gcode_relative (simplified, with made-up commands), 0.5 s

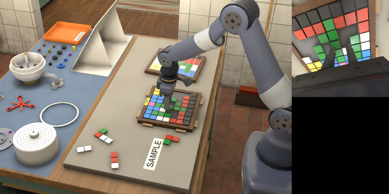R 494 -171 68, -1 0 -100, 0 100 0, 31. Base. Camera 276 1036 1035, 20 -77 -61, -97 -25 0

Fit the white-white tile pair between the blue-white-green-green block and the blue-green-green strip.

G91 G1 X66.7 Y80.4 Z3.2 A-0.1 B-0.1 C7.4 S36.8
